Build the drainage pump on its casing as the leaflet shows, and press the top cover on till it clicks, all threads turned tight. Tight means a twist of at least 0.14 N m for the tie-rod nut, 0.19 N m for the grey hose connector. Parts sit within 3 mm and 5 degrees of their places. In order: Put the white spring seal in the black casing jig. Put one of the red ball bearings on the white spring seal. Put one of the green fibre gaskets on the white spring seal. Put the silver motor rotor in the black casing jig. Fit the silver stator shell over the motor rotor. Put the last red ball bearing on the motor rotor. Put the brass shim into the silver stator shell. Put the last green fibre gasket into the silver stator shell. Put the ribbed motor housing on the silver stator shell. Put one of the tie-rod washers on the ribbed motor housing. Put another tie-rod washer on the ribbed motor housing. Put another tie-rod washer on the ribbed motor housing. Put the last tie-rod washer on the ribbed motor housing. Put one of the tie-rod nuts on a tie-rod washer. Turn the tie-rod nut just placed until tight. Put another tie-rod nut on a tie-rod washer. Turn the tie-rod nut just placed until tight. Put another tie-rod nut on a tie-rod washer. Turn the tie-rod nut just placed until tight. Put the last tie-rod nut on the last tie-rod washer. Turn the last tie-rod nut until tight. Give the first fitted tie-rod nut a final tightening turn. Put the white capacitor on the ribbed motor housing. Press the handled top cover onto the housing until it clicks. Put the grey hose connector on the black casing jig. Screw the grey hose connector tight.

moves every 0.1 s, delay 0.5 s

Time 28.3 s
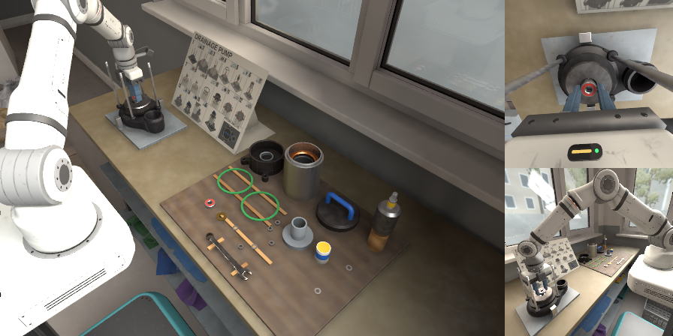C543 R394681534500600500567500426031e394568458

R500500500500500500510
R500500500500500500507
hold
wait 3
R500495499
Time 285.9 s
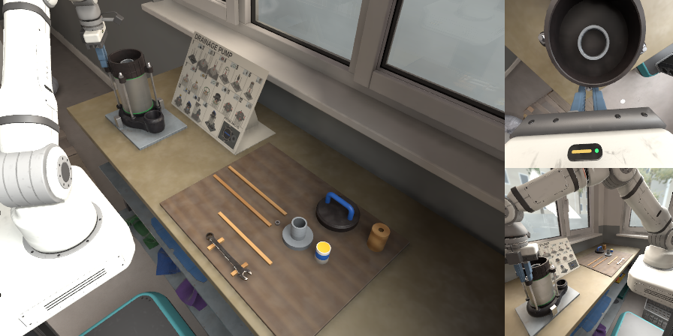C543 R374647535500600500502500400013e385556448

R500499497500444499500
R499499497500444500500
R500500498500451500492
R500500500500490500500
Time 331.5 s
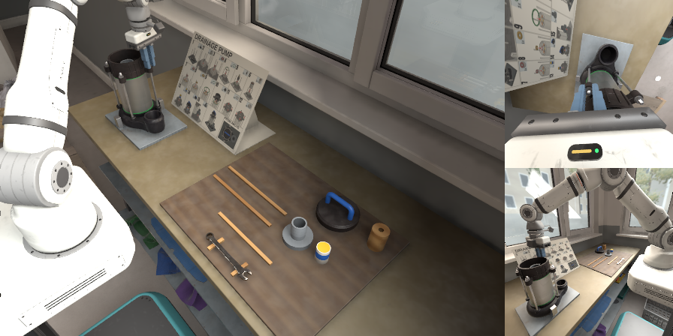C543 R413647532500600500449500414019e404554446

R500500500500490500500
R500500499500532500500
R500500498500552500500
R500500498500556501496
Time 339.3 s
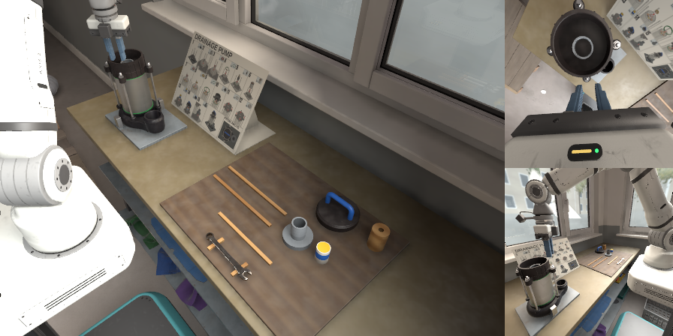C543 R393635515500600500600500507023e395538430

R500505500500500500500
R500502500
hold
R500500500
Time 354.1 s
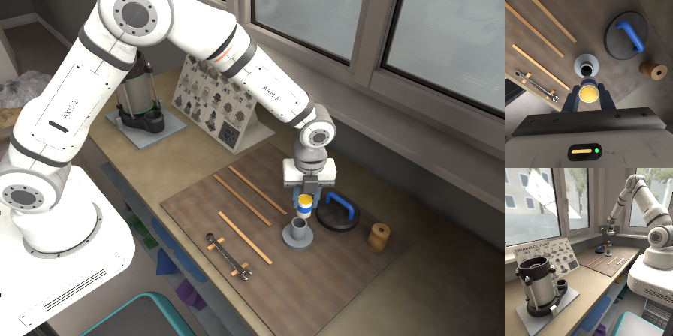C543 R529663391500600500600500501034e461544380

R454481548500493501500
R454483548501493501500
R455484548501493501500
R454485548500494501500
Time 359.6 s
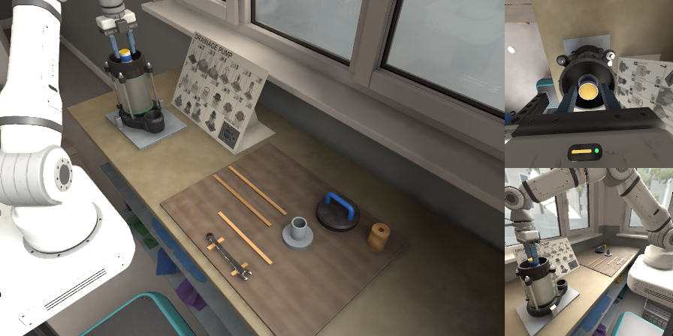C543 R394635534500600500575500566046e395551445

R549511464
R553513461
R554513460
R554514460
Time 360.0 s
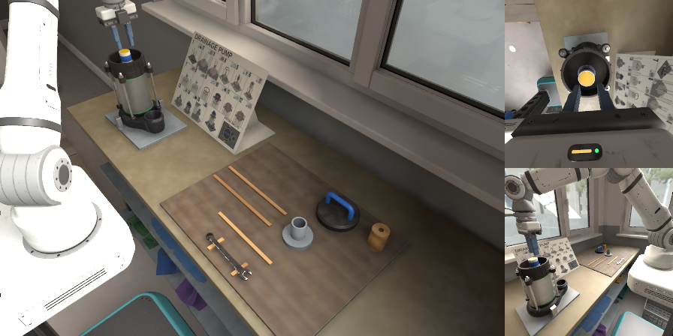C543 R400630530500600500575500566032e397547440

R554514460
R553514461
R553514461
R553515461
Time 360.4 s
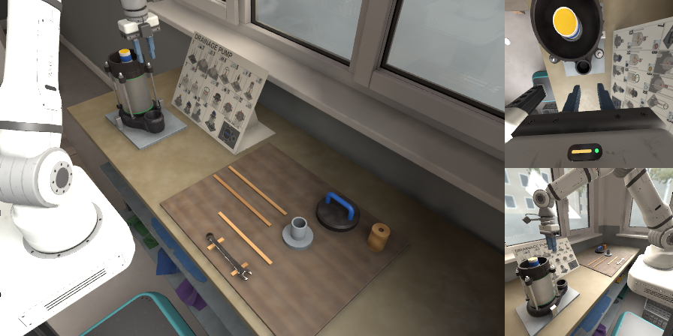C543 R422635513500600500575500566032e406539430

R554514461500501499500
R554514461
R553514460
R553515460
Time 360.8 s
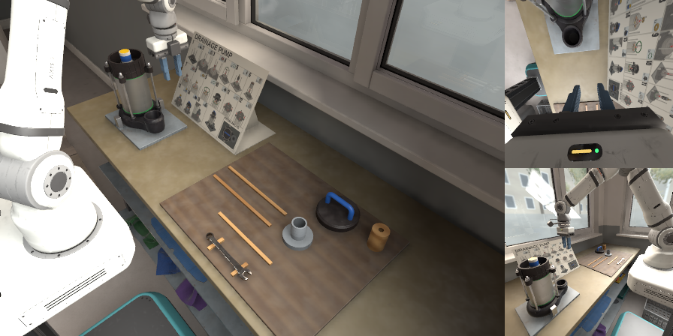C543 R445642496499600500575501566032e416535422

R554515461
R554515461
R553515461
R553515461
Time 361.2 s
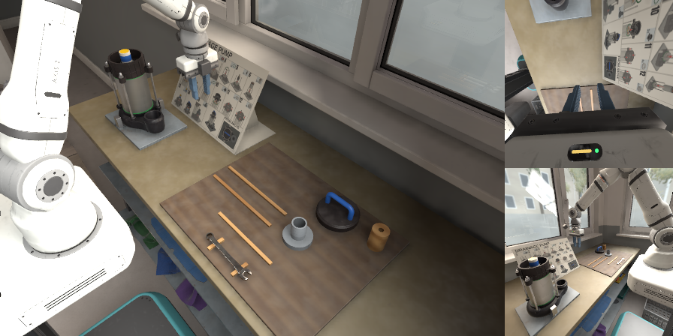C543 R465647481499600500576500565032e423535417

R553516461
R554516461
R554515461
R553515461
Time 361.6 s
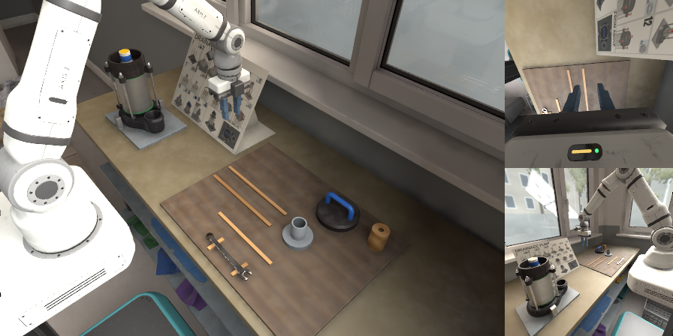C543 R490655462499600500576500565032e438538411

R553516461
R553516461
R553516461499501499500
R553516461
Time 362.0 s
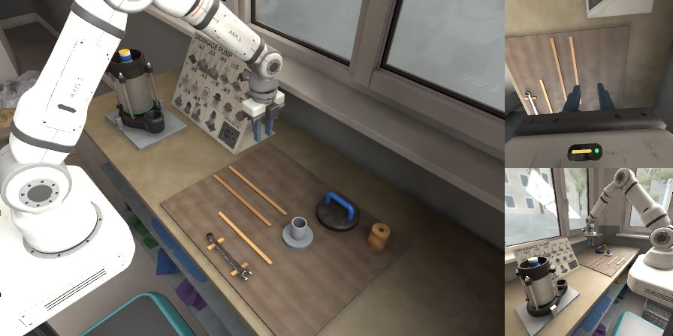C543 R510661447499600500576501565032e448542407

R551516462
R545515467500500499500
R537513473
R526509482
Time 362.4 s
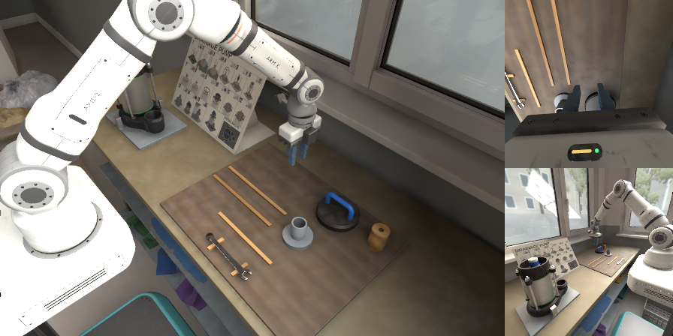C543 R533667430499600500576501565032e463552401

R516506489
R506503495
hold
hold
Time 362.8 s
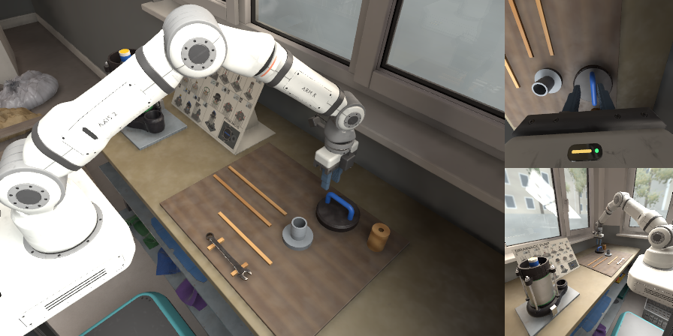C543 R555675413499600500576500565032e479567393

hold
hold
R500500500
R500504500
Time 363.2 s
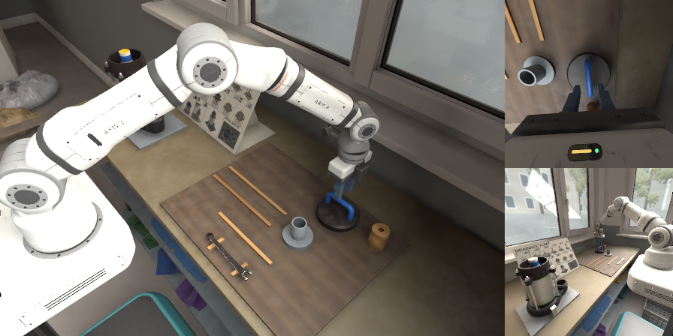C543 R559677410500600500576500565032e481571391

R500511501
R500520501
R500527501
R500529500
R500527500
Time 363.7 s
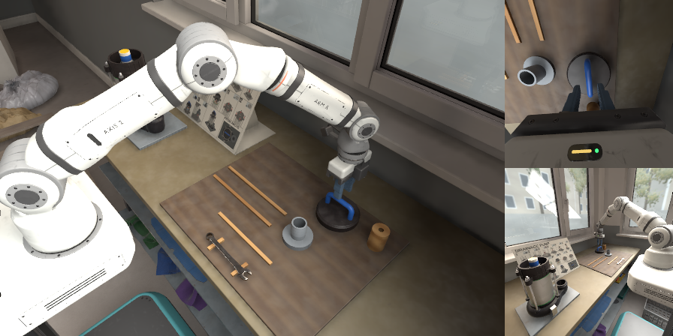C543 R559677410500600500576500565032e481571391

R500521500
R500513500
R500506500
hold
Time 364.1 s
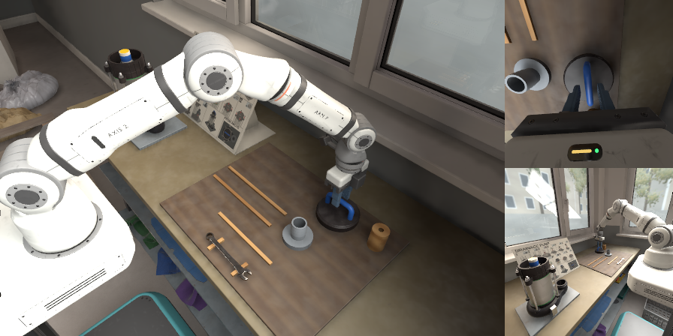C543 R559686410500600500576500565032e483575392

hold
R500503499500500500468
hold
hold
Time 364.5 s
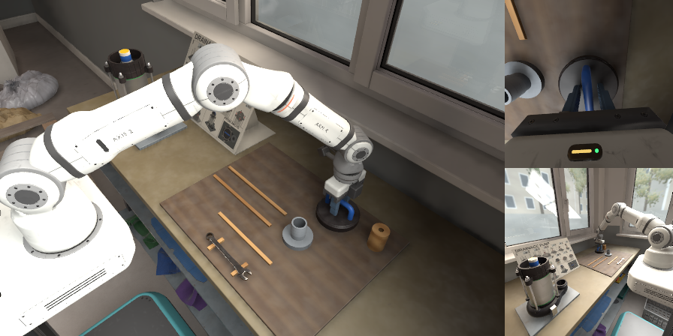C543 R559694410500600500576500565032e486581393

hold
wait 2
R499503500
hold
hold
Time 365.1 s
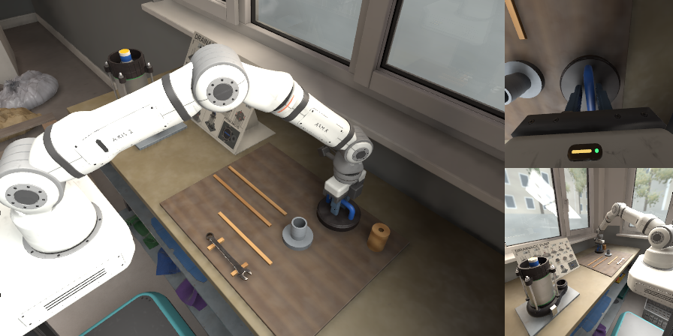C543 R560694410500600500576500565018e486581393

hold
R498497500
R496489502
R486478510
R475470519
R463467527
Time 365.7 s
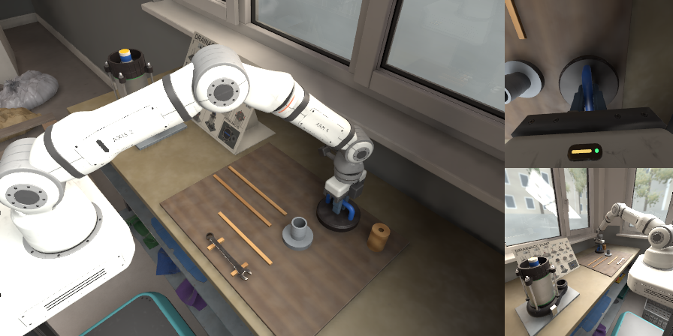C543 R560694410500600500576501565013e486581393

R456467533
R452468535
R450470536500499501500
R450471536
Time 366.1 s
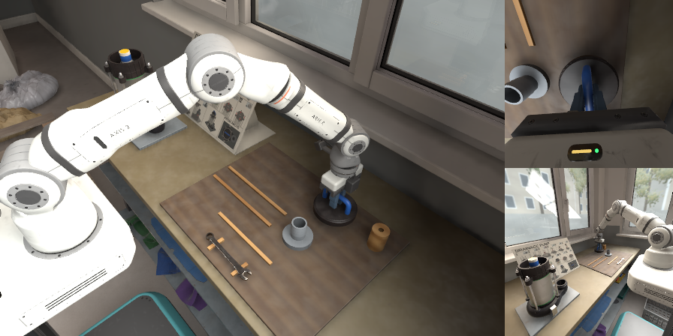C543 R556688413500600500576500565013e483576393

R450472537
R450473537
R449474537
R449474537
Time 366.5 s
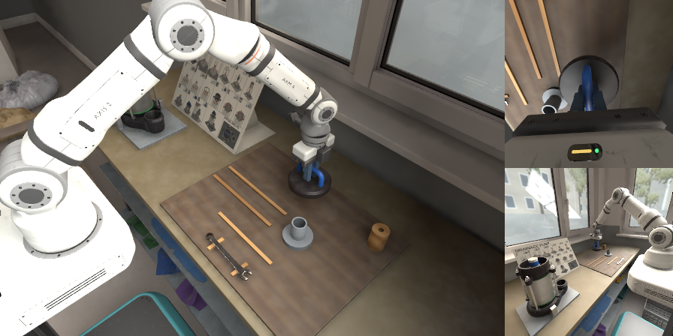C543 R537675427501600500576500565013e471560400

R449474538
R449475538
R449476538
R449476538
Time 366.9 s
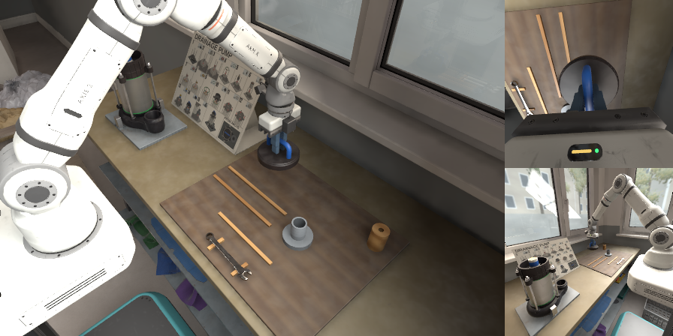C543 R513662445500600500576500565013e452544407

R449476538
R449476538
R449476538501499501500
R449477538
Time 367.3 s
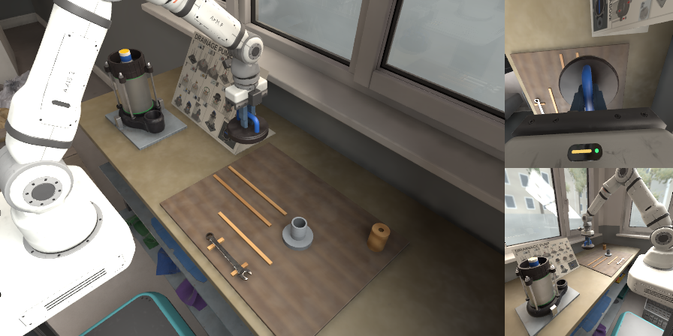C543 R494653459500600499576500565013e440538410

R448478539
R448478539
R448479539
R448480539
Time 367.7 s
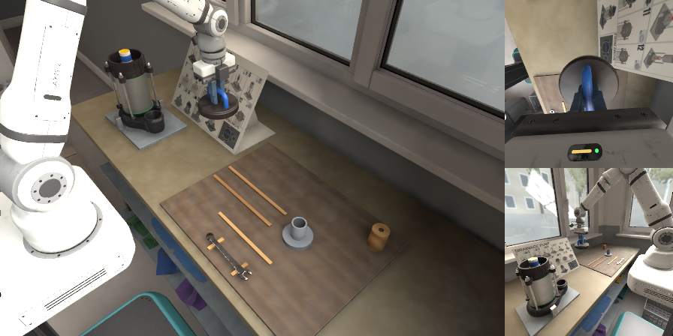C543 R470643477500600500575500566013e425533413

R448480539
R448481539
R447482539
R447483539
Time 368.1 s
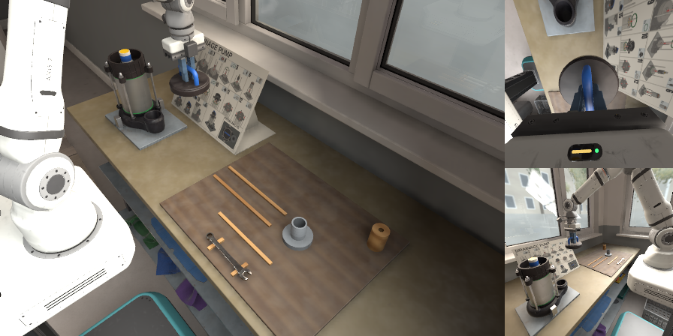C543 R450635492500600500575500566013e417532416

R447485539
R449488538500499501500
R451491536
R459497530
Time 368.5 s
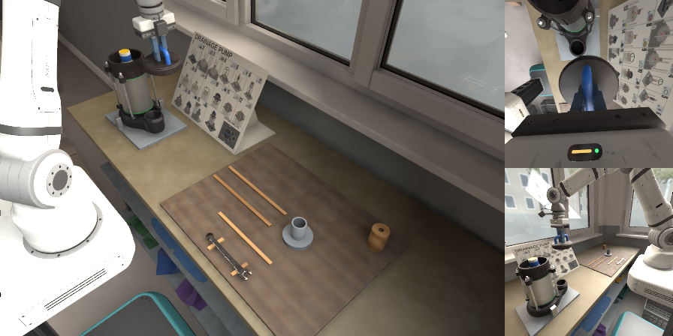C543 R425626510500600500575500566013e407536425

R468502523
R480506514
R490509508
R497508503
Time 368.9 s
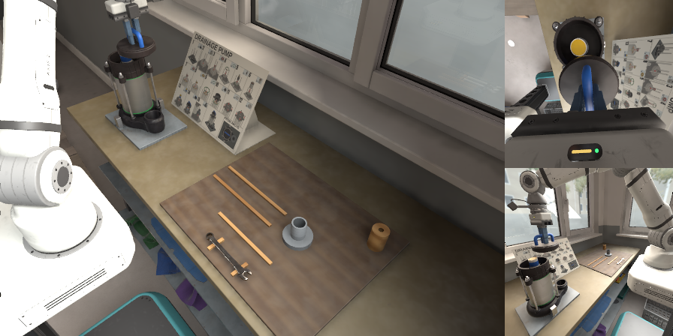C543 R406621525500600499575500566013e401541433

R500505500
R500502499
R500500499
hold
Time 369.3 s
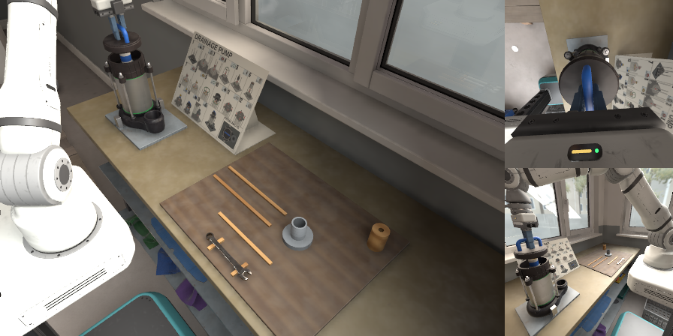C543 R394624534500600499575501566013e395549443

hold
hold
hold
R500504499
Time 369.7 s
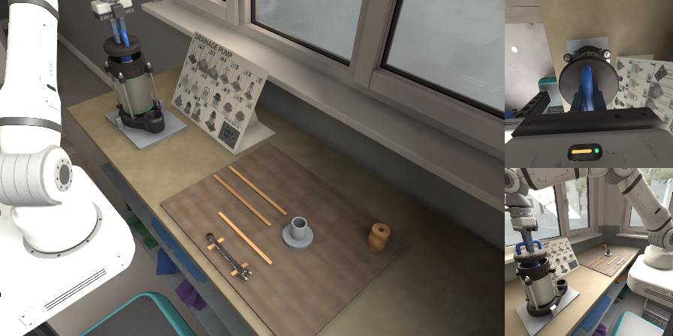C543 R393626535500600500575500566013e395550443

R500509498
R500510499
R500509499
R500508499
R500507500
R500507500
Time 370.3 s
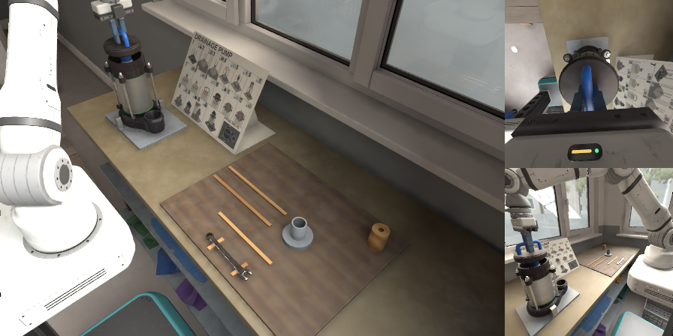C543 R393627534500600500575500566013e395550443

R500509500
R500513500
R500515500500500500500
R500515499
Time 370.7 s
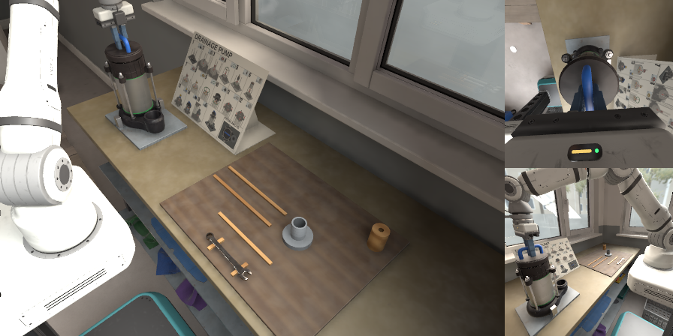C543 R394631534500600500575500566013e395550444

hold
hold
R501510499
R501505499
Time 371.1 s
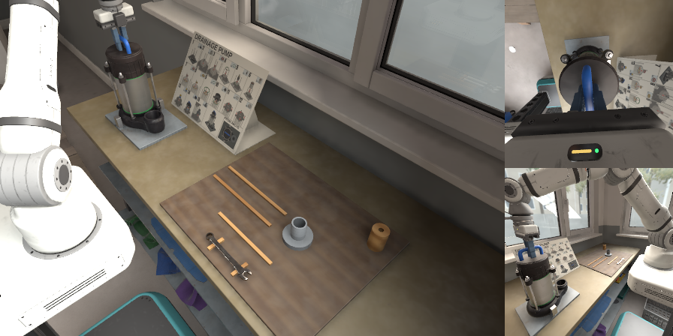C543 R393632534500600500575500566014e395551444

R501500499
R501496499
hold
R501495499
hold
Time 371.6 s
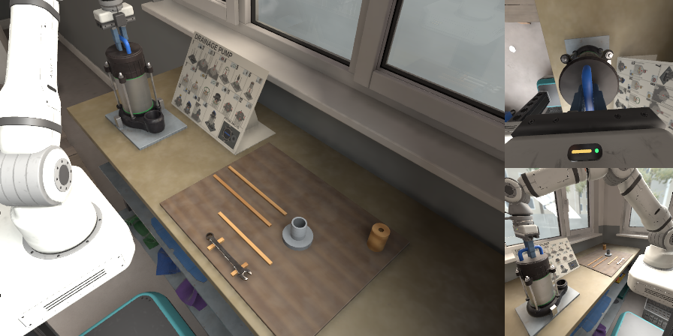C543 R393632534500600500575500566013e395551444

hold
R501497499
R501499500500500500517
R501500500
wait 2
R500500499
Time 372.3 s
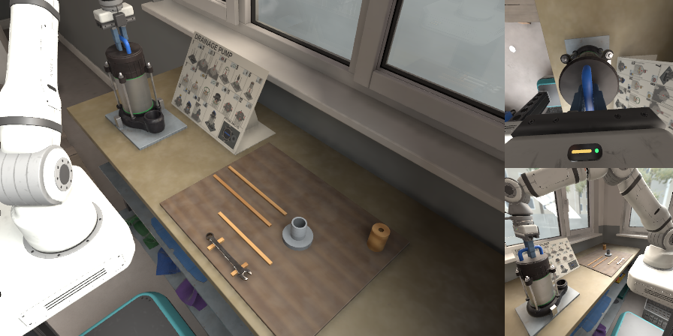C543 R393632534500600500575500566013e395550444

hold
hold
hold
R500492500
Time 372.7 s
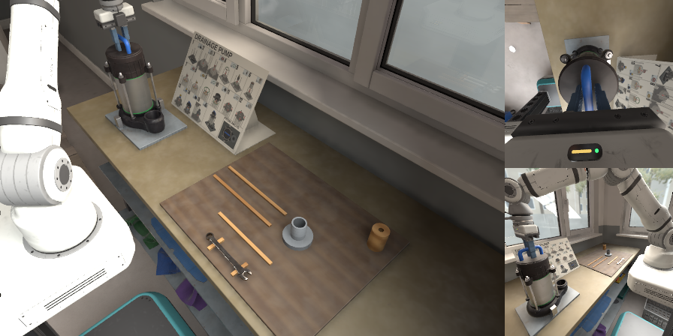C543 R394632534500600500575500566030e395551444

R500481499500500500523
R503467496501501500500
R507457490
R517458478500503500500
R527466467499505500500
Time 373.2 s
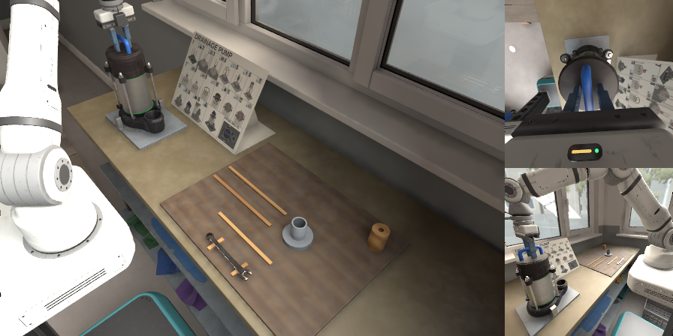C543 R394632534500600500575500566030e395550444

R535479457500506500500
R540490452500507500500
R542499449499508500500
R542506450499508500500
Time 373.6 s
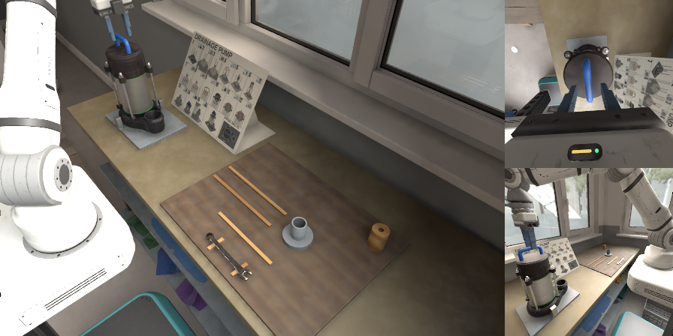C543 R396617531500600501576500565053e396544437

R542512451500507500500
R543514451500507499500
R543516452499507499500
R543518453499507500500
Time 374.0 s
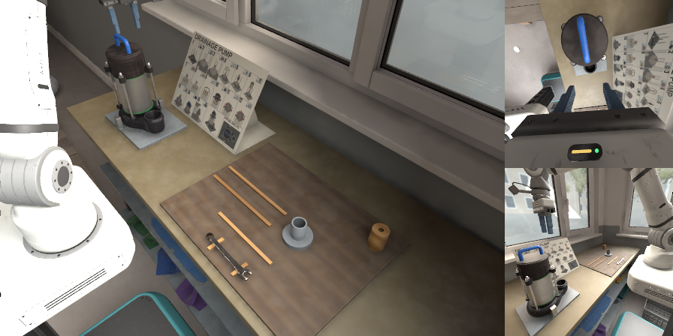C543 R411609512500600500582500558053e402532419

R543520454499508500500
R543521454500508499500
R543522454500507499500
R543524455499507499500
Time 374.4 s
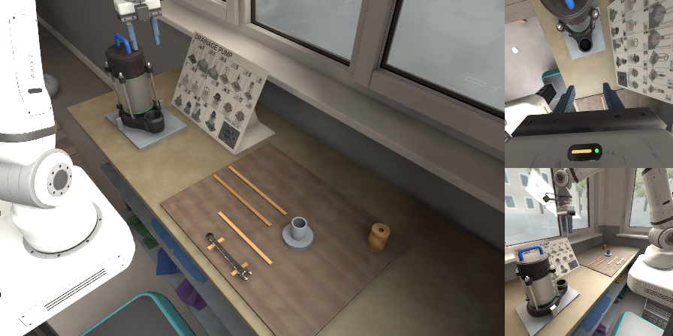C543 R429615491500600501588500548053e406525404

R543525456499507499500
R543525457499507500500
R544525457500507500500
R545526457500507499500
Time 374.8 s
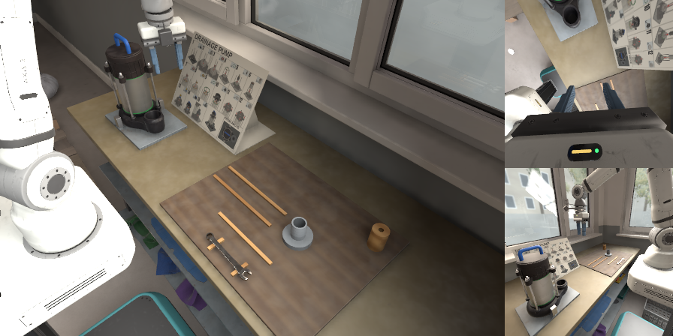C543 R448623471500600501592500538053e409523395

R545528457499507499500
R544528458499507499500
R545529459499507499500
R545529459499507499500
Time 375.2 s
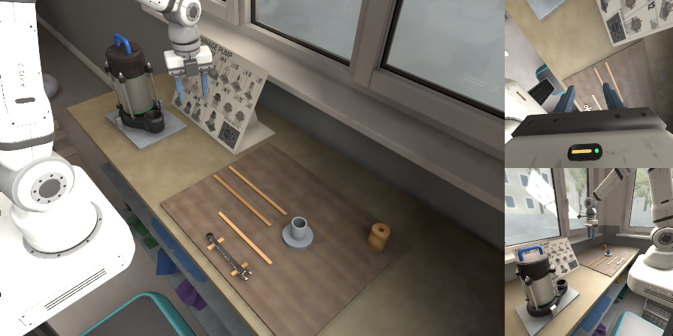C543 R463633454499600500596501530053e414523393

R545529460500506499500
R545530460500506500500
R546530460499507500500
R546531461499507499500
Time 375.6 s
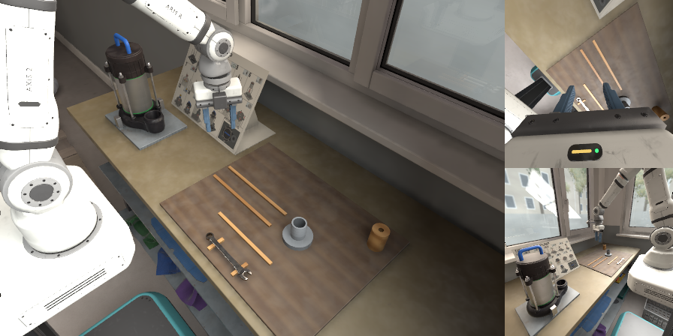C543 R482644435499600500598500519053e424526392

R546532462499506499500
R544531463500506499500
R540529467500506499500
R533524473499505499500
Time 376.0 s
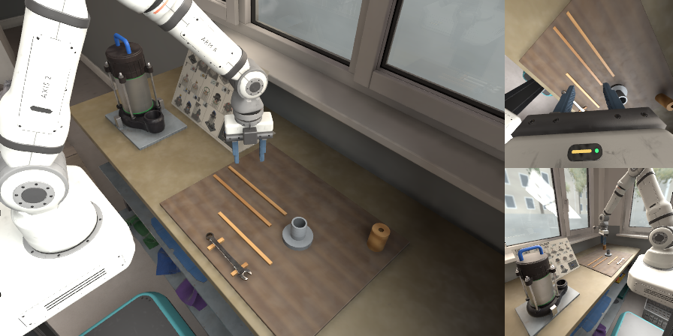C543 R500657417499600501600501510053e440532391

R523517483499503499500
R514511491500502499500
R506506496
hold
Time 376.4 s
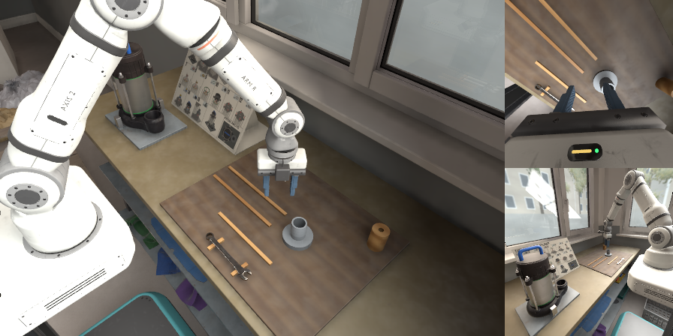C543 R519670401499600500600501500053e458542386

hold
hold
hold
R501508500
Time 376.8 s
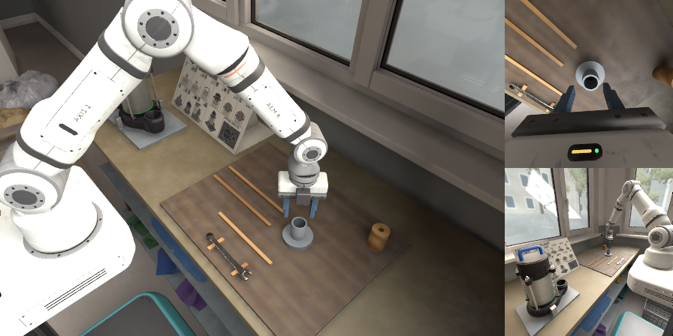C543 R529678392500600500600500494053e467551382

R501516501
R501523501
R500524500
R500518500
R500511500500500500500
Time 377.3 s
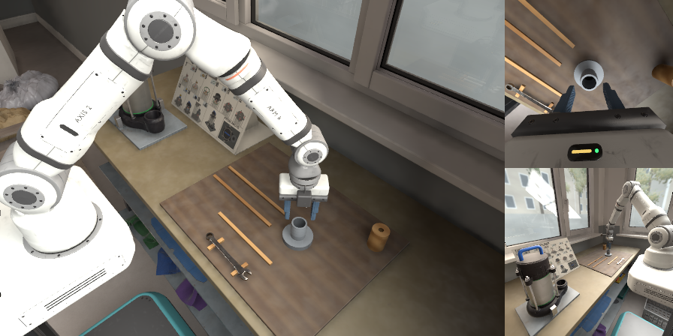C543 R530679392500600500600500494053e468551382

hold
hold
R500500500500500500460
R500500500500500500460
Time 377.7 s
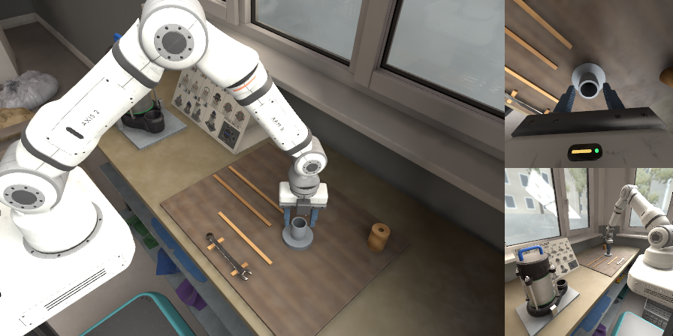C543 R530688392500600500600500494053e473557383

R500500500500500500460
R500499500500500500460
R500499499500500500490
R500499500500500500490
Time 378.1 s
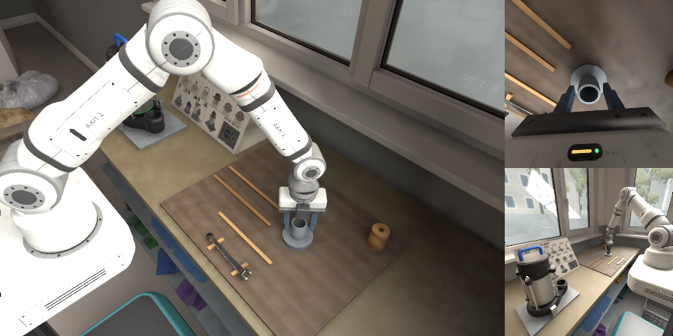C543 R530690392500600500600500494053e473557383

R500500500500500500490
hold
hold
hold
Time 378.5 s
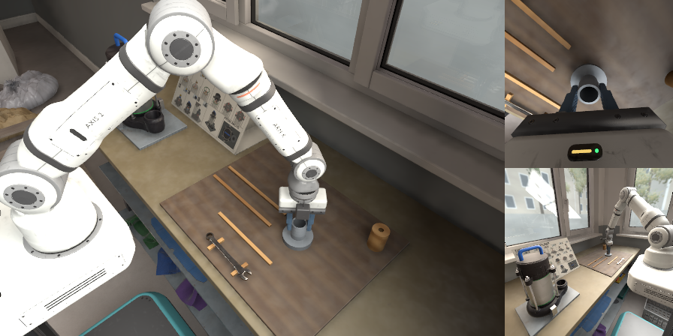C543 R530690392500600500600500494039e473558383

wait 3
R499493501
R496486503500499500500
R486481514500497500500
R474480526500495500500
R463482537500493500500
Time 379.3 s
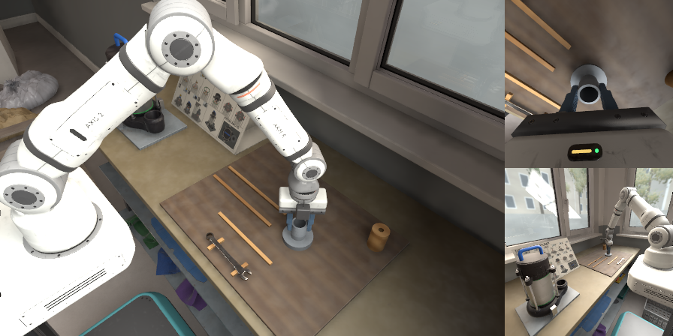C543 R530690392500600500600500494039e474558383

R456484544500492501500
R453486547500492501500
R452488549500491500500
R452490549501491500500
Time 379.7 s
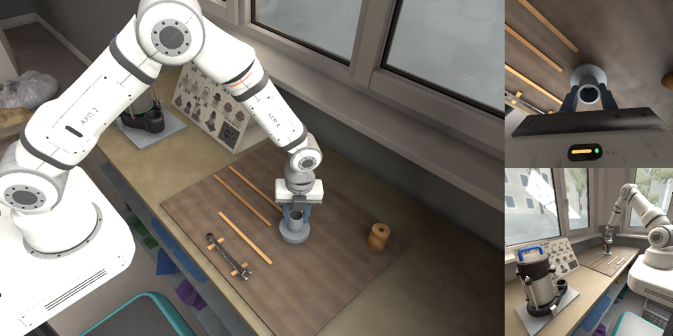C543 R526684396500600500600500497039e470554385

R452491548501491501500
R452491548500491501500
R452492549500491501500
R452493549501491501500
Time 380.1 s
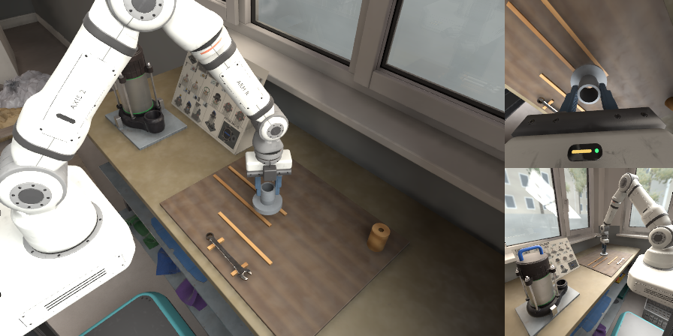C543 R507678415500600499600500509039e458544394

R452493549501491500500
R452493549500491500500
R452494549500490501500
R452494549501490501500
